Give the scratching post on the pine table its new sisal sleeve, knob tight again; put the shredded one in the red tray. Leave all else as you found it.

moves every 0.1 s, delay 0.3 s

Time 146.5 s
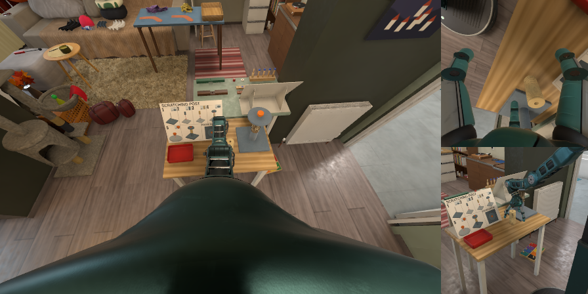C560 R500704350500600500496500600148t500416653i573542653m427542653e500621307

hold
R504499500500499500500t500506500i495497500m505497500
R511498501500497500500t500512500i490494500m510494500
R523498503500491500500i490494500m510494500
R536497506500484500500t500509500i491495500m509495500
R542493509500478500500t500506500i491495500m509495500
R543487510500473500500t500505500i491495500m509495500
R539481511500471499500t500505500i491495500m509495500
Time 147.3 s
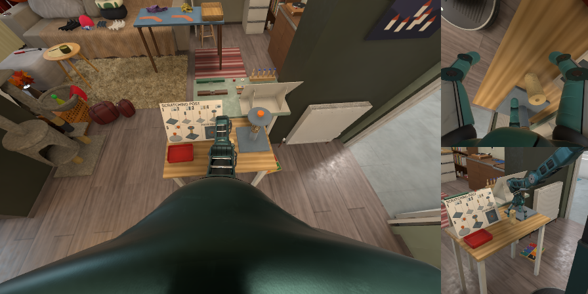C560 R508704351500600500487500599128t500427653i563536653m437536653e502621307

R535475512500470499500t500507500i491495500m509495500
R530469513500470499500t500508500i490495500m509495500
R527464514500471499500t500508500i490494500m510494500
R523460515500473499500t500508500i490494500m510494500
R519456516500475500500t500508500i490494500m510494500
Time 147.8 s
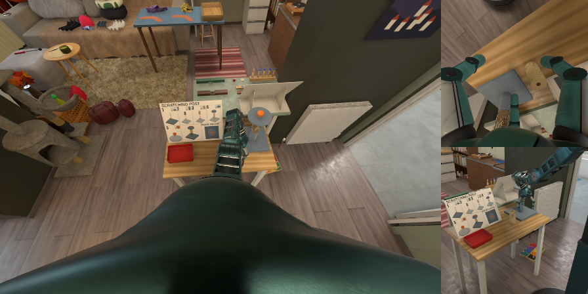C560 R529694357499600500440500580103t500437653i550529653m450529653e509619308

R515454518500478500500t500508500i490494500m510494500
R511453518500481500500t500508500i495497500m505497500
R506454518500485500500t500511500i495497500m505497500
R502456518500487500500t500512500m504498500
R499466516500490500500t500501499i497498499m503498499
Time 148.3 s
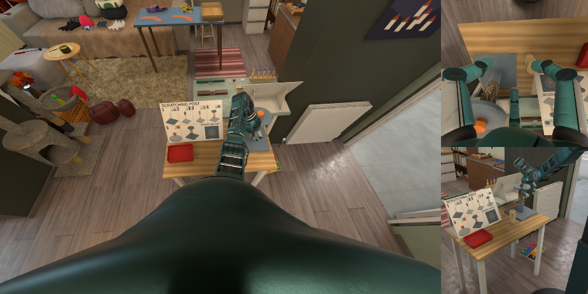C560 R539671366500600500410500544072t500449653i536521653m464521653e511619308

R498479512500494499500t500508498i487492496m513492496
R498491506500497499500t500504500i499499500m501500500
R499497502t500509499i492495498m508495498
Rt500501501i506503502m494503502
hold
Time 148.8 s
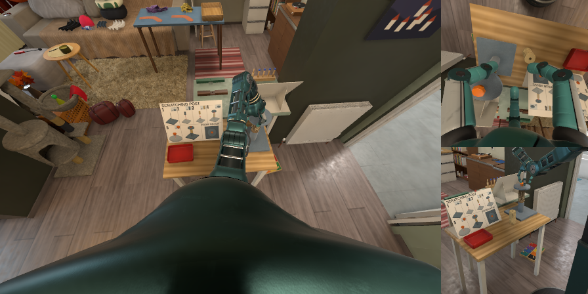C560 R540653374500600500404500527051t500460652i527516651m473516651e512610315

R500500500
B505500497
B517500491
B532499482
B545499474
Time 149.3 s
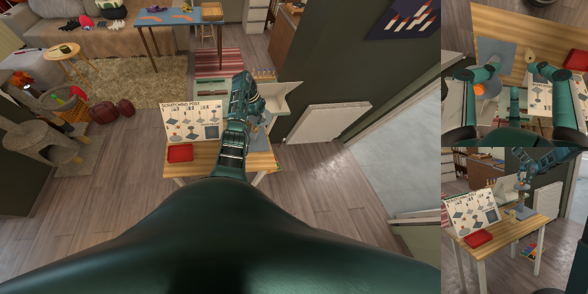C560 R540653374500600500404500526055t500464653i531518653m469518653e512610315

R502504507 B554499470
B556498469
B553498469
B544499476
B531499485
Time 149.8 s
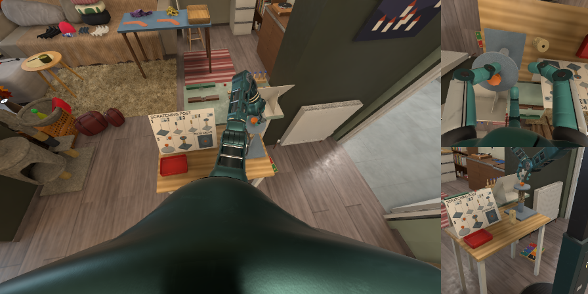C560 R540653374500600500404500526056t500464653i531518653m469518653e511610312

R499497495 B515500492
R498497495501500500500
hold
hold
hold
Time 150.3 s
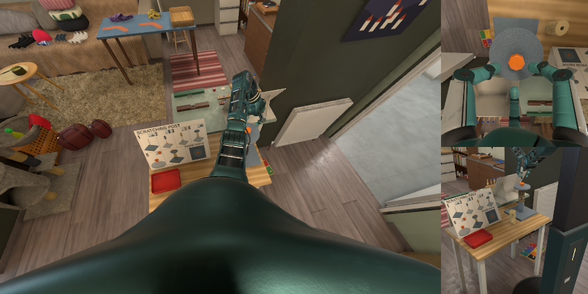C561 R540653373500600499404500526056t500464653i531518653m469518653e512610314

R501502503
hold
hold
hold
R499507498500506500500
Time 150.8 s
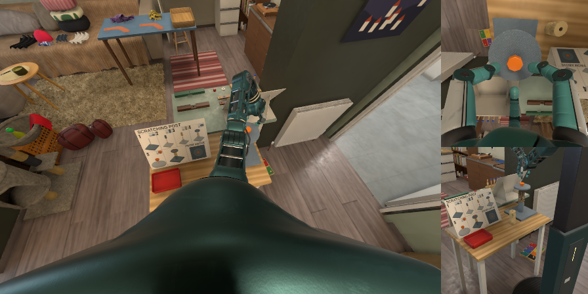C560 R540653374500600500404500526056t500464653i531518653m469518653e512610315

R499516499500512500500
R499525500500517500500
R500530501500520500500
R500526500500518500500
R500517499500513500500
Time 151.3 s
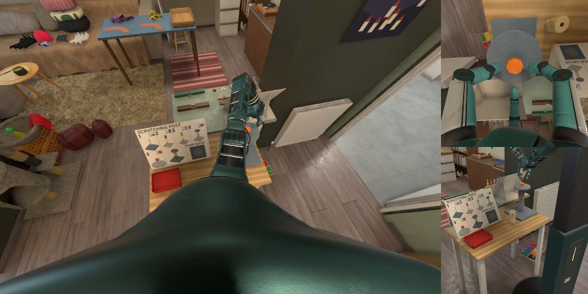C560 R540657374500600500407500538056t500464653i531518653m469518653e512609316

R500508499501507500500
hold
R499500500
hold
Rt500503500i497498500m503498500
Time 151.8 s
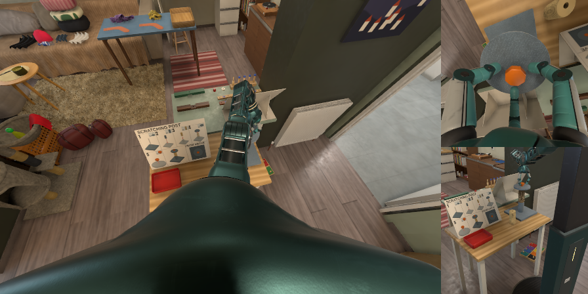C560 R540667373500600500419500559056t500464653i531518653m469518653e513603319

Rt500505500i495497500m505497500
R500500500t500505500
Rt500505500i495497500m505497500
Rt500505500i495497500m505497500
Rt500505500i495497500m505497500
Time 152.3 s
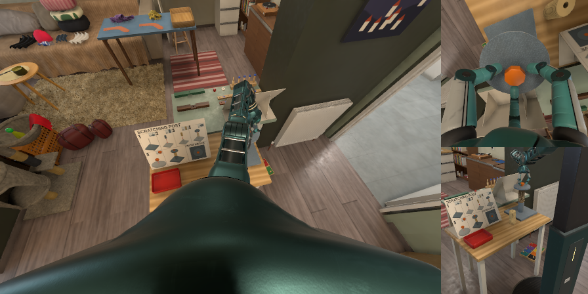C560 R540667374500600501419500559049t500467653i528516653m472516653e513603319

Rt500505500i495497500m501499500
Rt500505500i495497500m500500499
Rt500501500i498499499m503498499
Rt500509496i488493494m515491494
Rt500515493i480489489m523487489
Rt500517492i478488488m524486488
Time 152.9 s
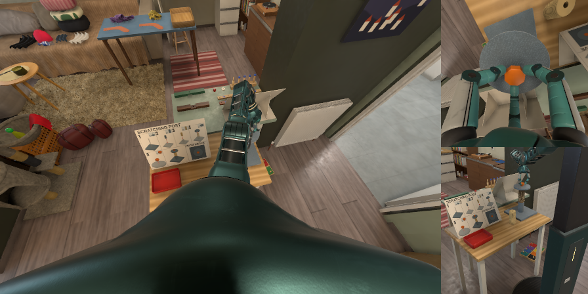C560 R540667374500600501419500559037t500474653i522513653m475514653e513603319

R500500500500497500500
R499500501500481500500m524486488
R499500502500464500500i478488488
R498501502500455500500t500517492i477487487m525486486
R498501502500453500500t500519491i474486485m528484484
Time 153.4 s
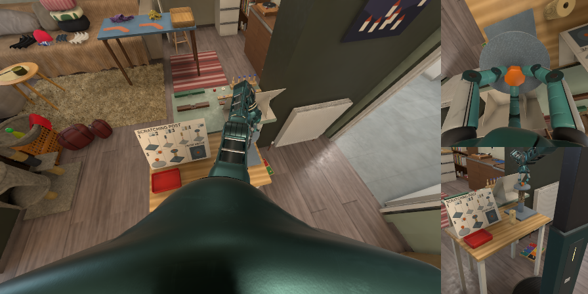C560 R540668374500600500418500557034t500476652i521512652m477514652e513604319

R498501501500454500500t500522490i472485483m530483482
R498501501500454500500t500522489i471484482m531482482
R497501501500453500500i472485482
R497501500501453500500i472485482
R497501500501453501500
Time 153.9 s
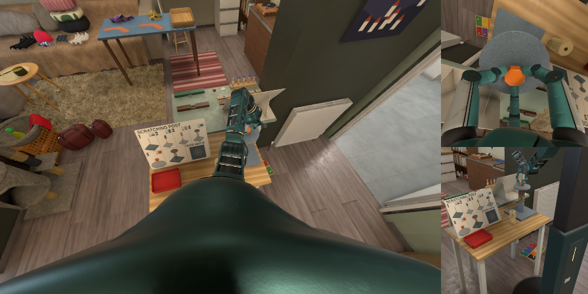C560 R539668374500600500401500485033t500476652i521512652m477513652e510620308

R497501500500456500500
R497500500500473500500
R497500500501490501500i472485482m530483482
Ri471485482
Ri471485482
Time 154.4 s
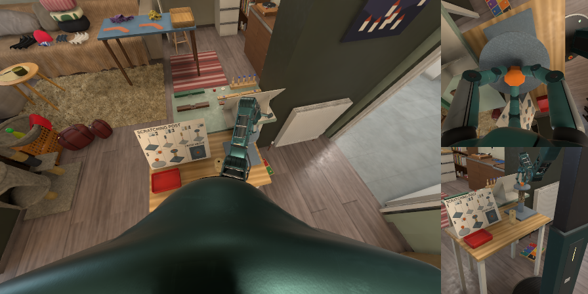C560 R540668374500600500445500416033t500476652i520512652m477513652e513628298

R499500500500500500500i471485483
Ri471485482
Ri471485482
Ri471485482
R500500500i471485482
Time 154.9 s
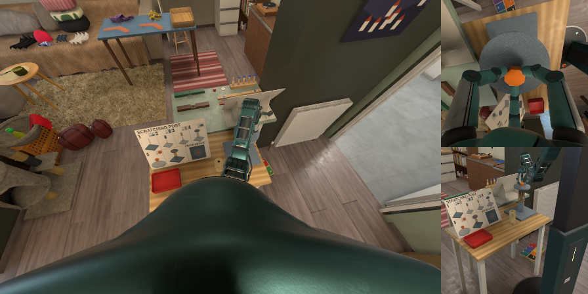C560 R540668374500600500453500412033t500476652i520512652m477513652e514628297

Ri471485482
Ri471486482
Ri471486483
Rt500521490i473486484m529483483
R499500500t500510496i486493494m515492494
R497500499500499500500t500499500i499500500m501500500
R496498499i501500500m499500500
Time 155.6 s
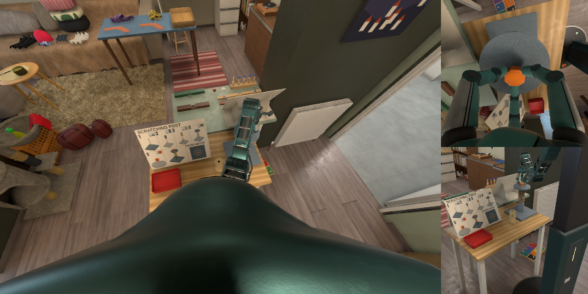C560 R540668374500600500453500412033t500476652i520512652m477513652e515628297

R496495499t500499500i501501500m499501500
R496491500t500499499i501501499m498501499
R497488500t500499499i502501499m497502500
R498490500t500497499i504502499
hold
R500499500t500497501i503502501
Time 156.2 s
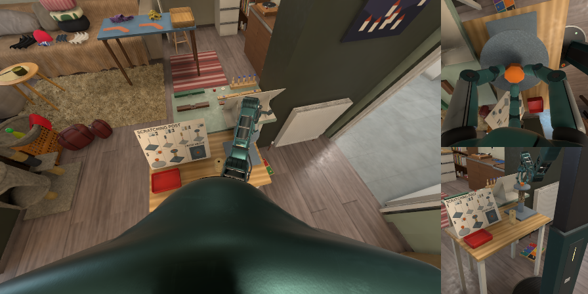C560 R539665374500600500454500411039t500472652i524514652m475514652e514628297

hold
R500500500500501500500t500499501m501500500
R501500500499516500500t500505500i496498500m505497500
R503499500499538500500i495497500
R502498501500553500500t500505500m505497500
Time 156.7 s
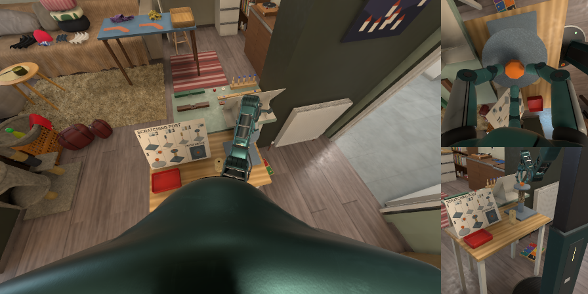C560 R539663374500600500453500411047t500468652i528516653m473516653e514628298

R501499501500558499500t500505500i495497500m504498500
R500500501500558499500t500503499i496498498m504498498
R500500501499558500500t500506498i492495497m508495497
R500499500499543499500t500501499i498499499m502499499
R501498500500520499500t500504499i496497499m505497499
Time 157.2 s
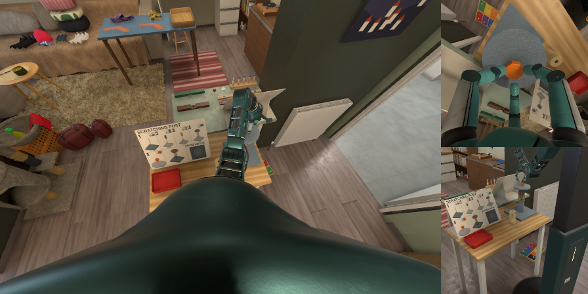C560 R540663374499600500404499472033t500475652i522513653m479512653e512622305

Rt500497502i503502502m497502502
Rt500501500i499499500m501499500
Rt500498501i503502501m496502501
R499503500500512500500i502501501
R499507501500530500500
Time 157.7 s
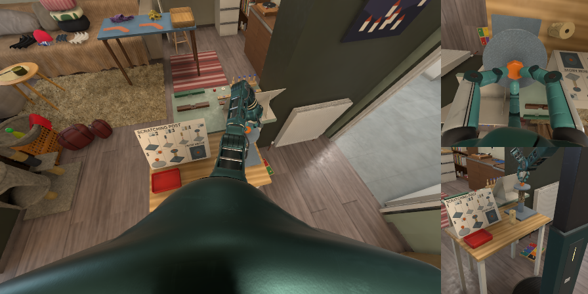C560 R540663374500600501402500522025t500478652i518510651m483510651e511613313

R499508501499530500500
R500507500499497500500
R500508499500463501500
R500508498500446501500t500499501
R500508499500440500500
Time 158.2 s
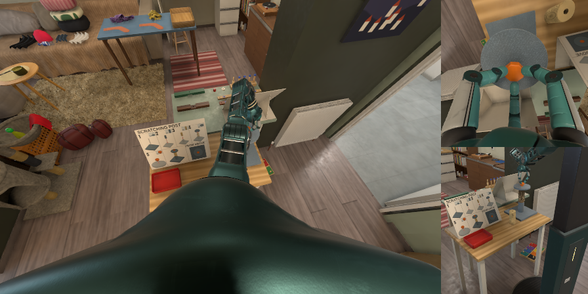C560 R539665375500600500413500550030t500477652i520512652m480512652e513605318

R500508500500439500500i498499500m501499500
R499508500500439500500t500502499i494497497m505497498
R499506500500440500500t500503499i493496496m507496497
R500503500500452500500i493496497
R500497500500493500500i493496498m507496498
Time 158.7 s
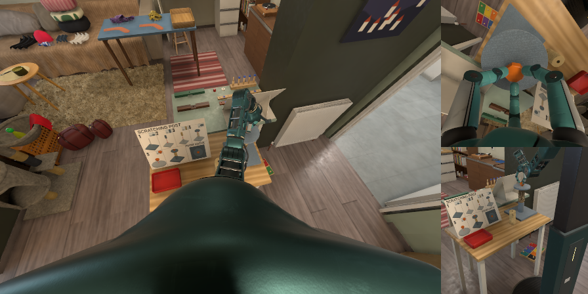C560 R540665375500600500411500454029t500479651i520512653m480512652e511622306

R500493500500533500500t500504499i492495497m508495497
R500493501500553500500t500505498i491495496m509495496
R500495501500559500500t500504499i495497498m505497498
R500498500500560499500t500494502i508505503m493504503
R500499500500559499500t500493503m491505504
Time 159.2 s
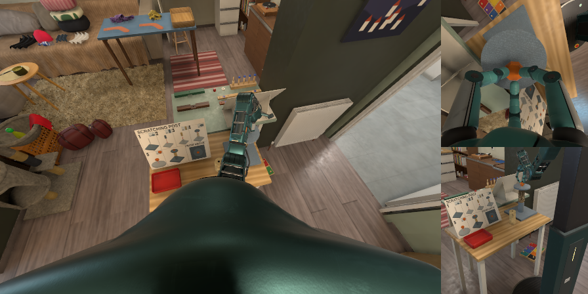C560 R539663374500600500419499441017t500482650i514508650m486508650e512626301

R500503501500553499500
R501507501500547500500
R501509500500519500500
R500508500500479500500
R499508499499451500500i500500501
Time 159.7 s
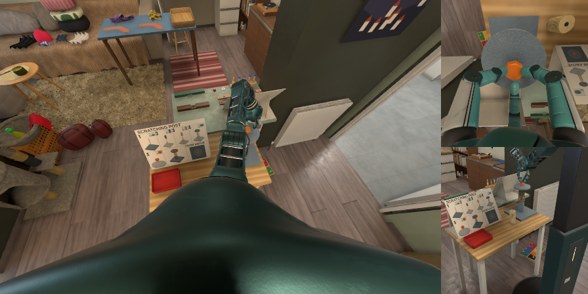C560 R539664374500600501408500540029t500477652i519511652m481511652e512610315

R500507499500441500500
R500507499500439500500
R501507500500438500500
R501506500500440500500
R501505500501442500500i501501501
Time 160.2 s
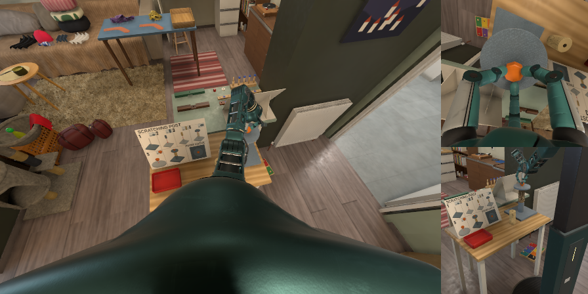C560 R540665375499600500401499486030t500476652i519511652m480512652e512617311

R501500500501472500500i501501502
R501494500501516500500t500501500
R500492501501546500500t500501500
R499495502500556499500i499500499
R499498501500559499500
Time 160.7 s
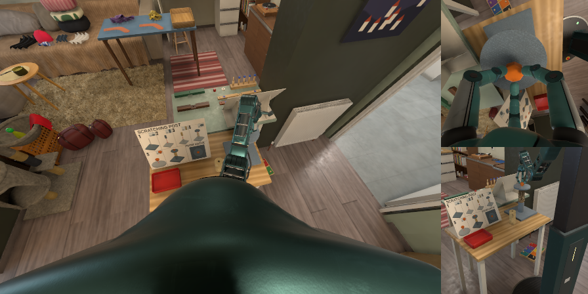C560 R539664374499600499438499421031t500476653i521512653m479512652e514627300

R500498500500560499500
R500501500500556499500
R501506501500549499500
R501509501500536500500
R500508500499499500500
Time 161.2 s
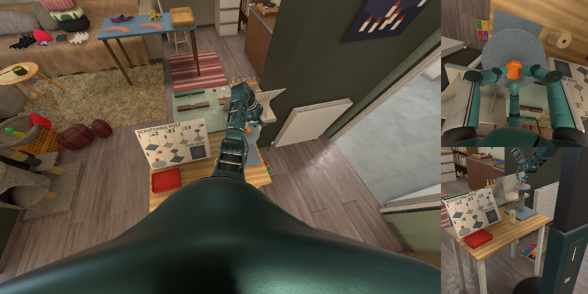C560 R540663374499600500401499514030t500477652i520512652m480512652e511616311

R499508500500463500500t500499500
R500508499500445500500
R500508499500440500500
R501508500500438500500
R501507500500439500500
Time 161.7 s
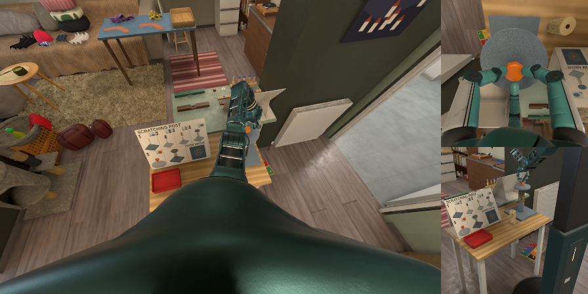C560 R539665375500600501402500519030t500476652i520511651m480512652e512611315

R501506500501441500500i501501502
R501503501501453500500
R501497501501493500500
R501493501501533500500t500501501
R500493501501553500500
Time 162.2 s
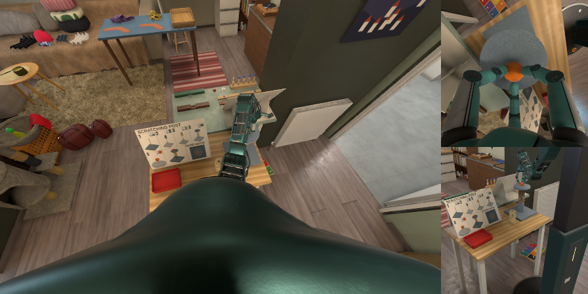C560 R539665375500600499437499423030t500476652i520511652m480512652e513626301

R499496501500558499500i499500499
R499498500500560499500t500500499
R500500500500559499500
R501504501500553499500
R501507502500547500500
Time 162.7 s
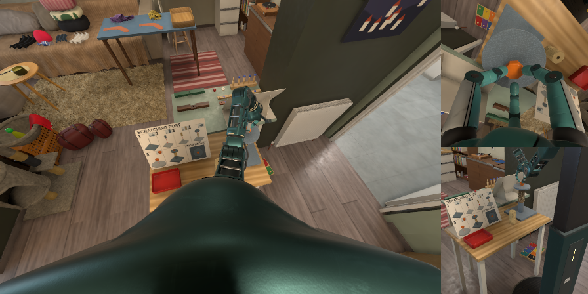C560 R539663374499600500402499481030t500477653i520512653m480512652e511621306

R501509500500517500500
R500508499500476500500
R499508498500450500500
R500508498500441500500t500500501
R501508499500439500500
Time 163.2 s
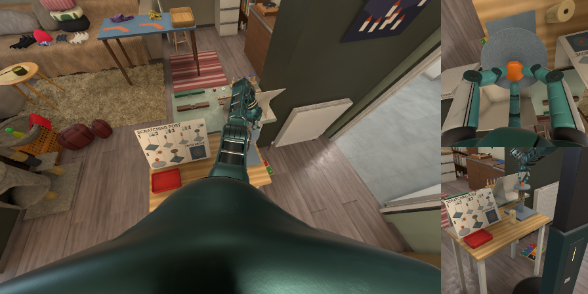C560 R539665375500600501410499544030t500477652i520512652m480512652e513605318

R500508501500439500500i500500501
R500506501500440500500
R499504500500443500500t500498502
R499500500500475500500t500497502
R499494500500519500500m501499500
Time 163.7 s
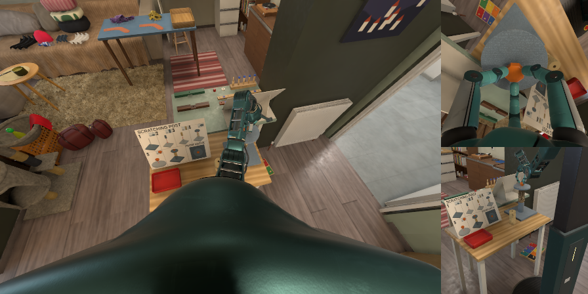C560 R539665375500600500418500443030t500479652i521512653m479512652e511623304

R500493501501530500500
R500495502501516500500t500499500
Rt500501499
hold
R500499499500500499500
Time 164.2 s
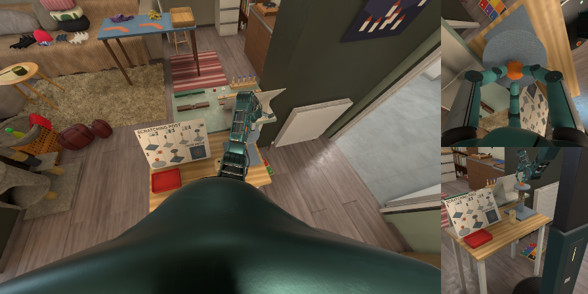C560 R540663374500600500422500437030t500476654i520512653m480512652e513625301

R500500500500517500500
R500501500500541500500
R500500500500556500500
R500500500499560500500
R500502501499556500500
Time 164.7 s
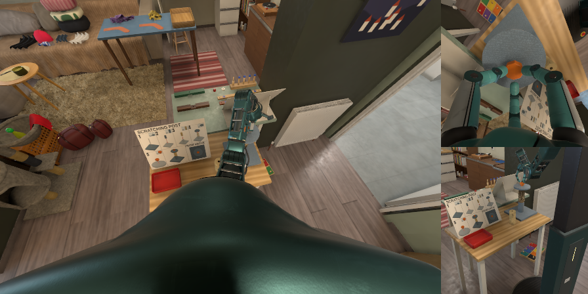C560 R539662374499600500412499453030t500477653i520512653m480511652e512624303

R501506501500550499500
R501508499500532499500
R501507499500494500500
R499508500500461501500
R499508499500444500500
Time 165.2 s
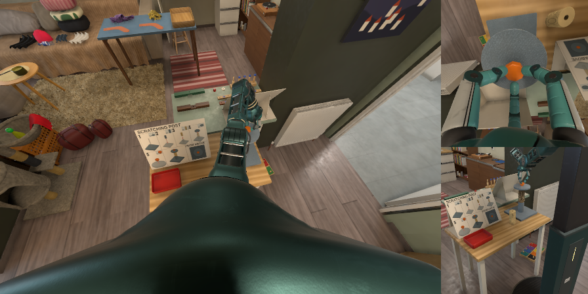C560 R540664374500600501412500548030t500477653i520512653m480511652e512608316

R500507499500439500500m499500500
R500508499499438500500
R500507499500439499500
R500505499500441499500
R501502499501457500500
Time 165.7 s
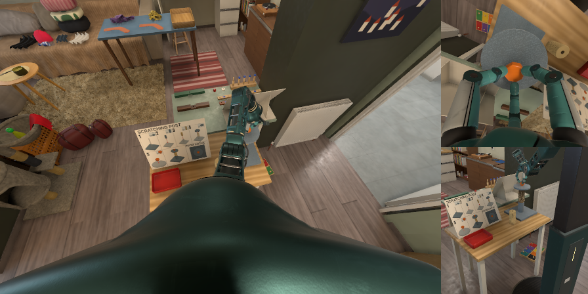C560 R540665375499600500404499472030t500477652i520511652m480512652e511619308

R501497500501498500500i501500500
R500493500500536500500
R499493500500554500500
R499496501500559500500
R500499501500560499500
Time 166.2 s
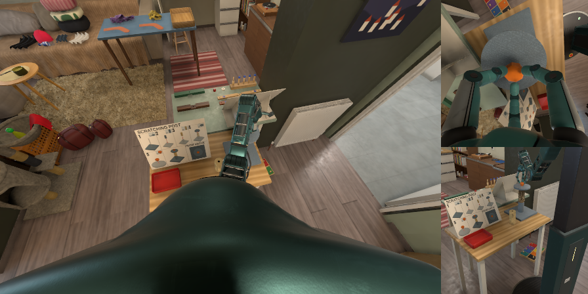C560 R539664374500600500431499428030t500477652i520512653m479512652e513627300

R500500501500558499500
R501504501500552499500
R501507501500545499500
R501508500500514500500
R500508499500475500500
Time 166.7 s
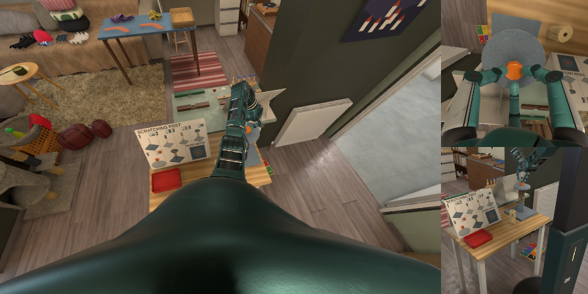C560 R539663374500600501403499526031t500477652i521512653m479512652e511614312

R499507498500450500500
R499507498499441500500i499499500
R500507499499439500500
R500507499500439500500m501499500
R500505499500440500500
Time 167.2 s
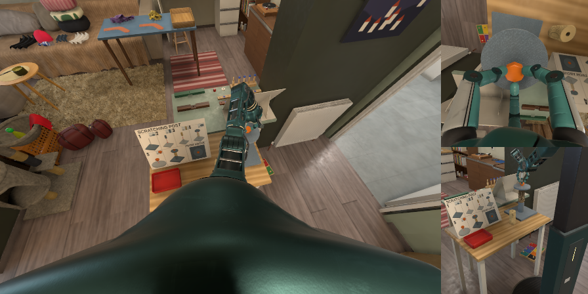C560 R540665375500600501400500506031t500477652i521512652m479512652e512614313

R500503499500443500500m502499500
R501499500500476500500i499500501
R501493500500520500500
R500492500500548500500
R499495501501557499500
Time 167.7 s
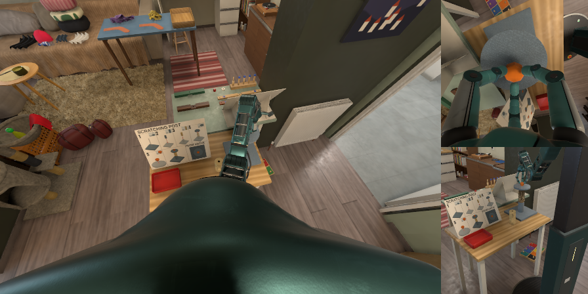C560 R540665374500600500443499418031t500476653i520512652m479512653e514627300

R499498501500559499500i500500499
R500499501500560499500m499500500
R500502501500556499500
R501506501500550500500
R501508500500532500500
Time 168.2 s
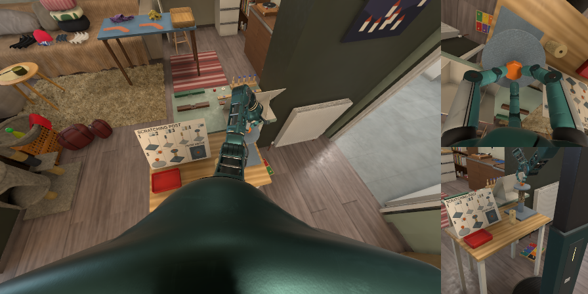C560 R540662374499600500400499495029t500477653i520511653m480511652e511619308

R501508499499493500500
R499508500500460500500i500500501
R500508499500445500500
R500508499500440500500
R501508500500439500500
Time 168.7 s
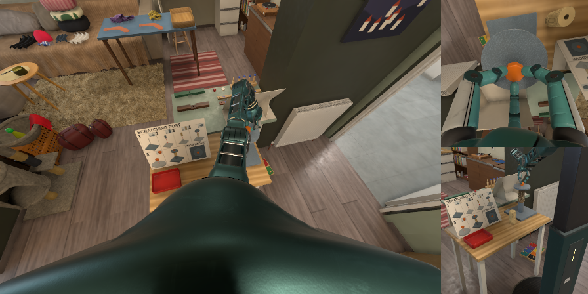C560 R540664375499600500406499535030t500477653i520511651m480512652e512607317

R501507500500439500500i502501502
R501506500501440500500
R501502500502456499500i502501502
R501497500501498499500i503502502
R500493501500536500500t500502499
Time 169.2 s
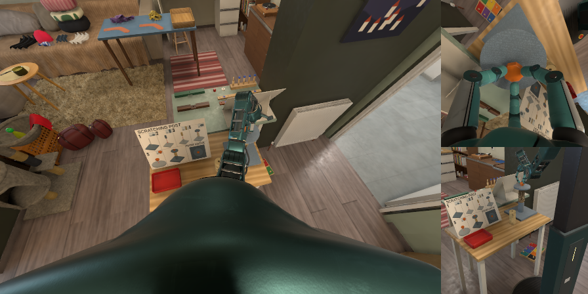C560 R539664375499600499424499435030t500476653i519511651m480512652e512624304

R499493501501554500500i501500500
R499497501501559500500t500501500i499499499
R500499500500560499500t500499500
R500500501500558499500
R501504501500553499500t500499500
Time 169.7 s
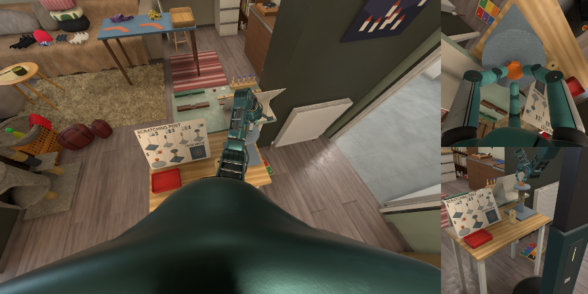C560 R539662374499600500407499462031t500478652i521512653m480512652e512623303

R501508501500546500500
R501508500500512500500
R500507500500472500500
R499508499500449500500
R500507499500441500500
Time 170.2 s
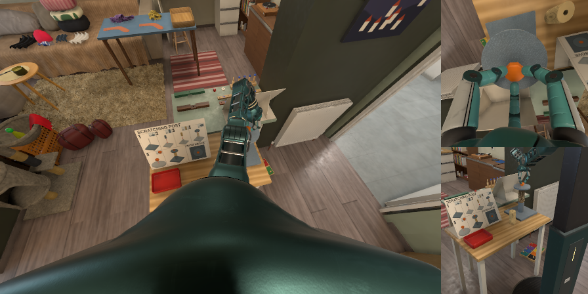C560 R540664374500600500414500552031t500477652i521512652m480512652e513606317

R501507500500439500500i500500501
R500507500500438500500
R500505500500440500500
R500503500501445500500t500500501m501499500
R500498500501480499500
